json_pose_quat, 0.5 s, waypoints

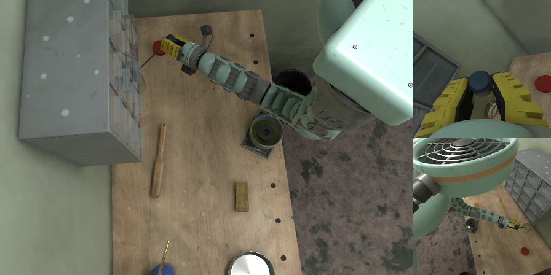R 234 -465 1137, 8 -99 -15, -79 2 -61, 23. Camera 565 -49 1980, -20 -16 -97, -64 77 1
{"arm": {"position": [0.234, -0.465, 1.137], "rotation": [0.262, 0.360, -0.666, 0.599], "gripper": 0.023}}

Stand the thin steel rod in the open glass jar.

{"arm": {"position": [0.245, -0.476, 1.125], "rotation": [0.259, 0.362, -0.665, 0.600], "gripper": 0.005}}
